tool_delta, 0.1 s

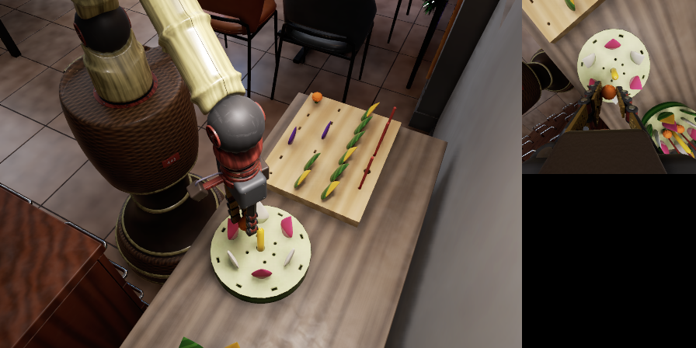R -37 659 380, 1 100 1, 51 0 -86, 30. Base. Camera 1640, -1 80 60, 100 1 0

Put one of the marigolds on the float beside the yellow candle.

R492508537499499498499 B500500500
